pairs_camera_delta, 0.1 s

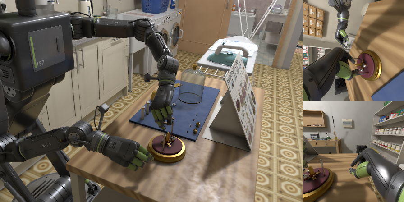R -11 177 767, 69 50 52, 62 -6 -78, 0, tips 15 37 124, 16 57 126, 6 44 75, -10 40 66, -21 39 59. L 54 84 897, 32 93 19, 57 -35 75, 12, tips 15 -28 124, 15 -66 126, 7 -43 69, -10 -40 62, -22 -40 56. Base. Camera 596, 6 -88 -47

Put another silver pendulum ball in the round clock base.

R: position x=+0 y=+0 z=+0 rotation rx=-0.1 ry=+0.0 rz=+0.0 grip=+1 thumb thumb_x=+0 thumb_y=+0 thumb_z=+0 index index_x=+0 index_y=+0 index_z=+0 middle middle_x=+0 middle_y=+0 middle_z=+0 ring ring_x=+0 ring_y=+1 ring_z=+0 little little_x=+0 little_y=+0 little_z=+0 | L: position x=+5 y=-31 z=+2 rotation rx=-0.2 ry=-7.3 rz=-2.4 grip=+1 thumb thumb_x=+0 thumb_y=+0 thumb_z=+0 index index_x=+0 index_y=+0 index_z=+0 middle middle_x=-1 middle_y=+1 middle_z=+3 ring ring_x=+0 ring_y=+1 ring_z=+2 little little_x=+0 little_y=+0 little_z=+1 | base forward=+0 left=+0 turn_left=+0.0
